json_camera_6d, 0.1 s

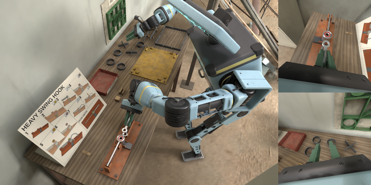R -79 -390 1404, -82 40 41, -5 -77 64, 30. L -62 167 1050, -28 96 10, -93 -29 24, 10. Base. Camera 1001, 1 -64 -77
{"right": {"position": [-0.079, -0.390, 1.404], "rotation": [-0.572, -0.499, -0.651, -0.054, -0.769, 0.637], "gripper": 0.030}, "left": {"position": [-0.062, 0.167, 1.050], "rotation": [-0.261, 0.023, -0.965, -0.925, -0.291, 0.243], "gripper": 0.010}, "base": [0.000, 0.000, 0.000]}

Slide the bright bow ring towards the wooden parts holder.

{"right": {"position": [-0.079, -0.390, 1.405], "rotation": [-0.572, -0.499, -0.651, -0.054, -0.769, 0.637], "gripper": 0.030}, "left": {"position": [-0.056, 0.155, 1.059], "rotation": [-0.261, 0.020, -0.965, -0.926, -0.288, 0.245], "gripper": 0.000}, "base": [0.000, 0.000, 0.000]}
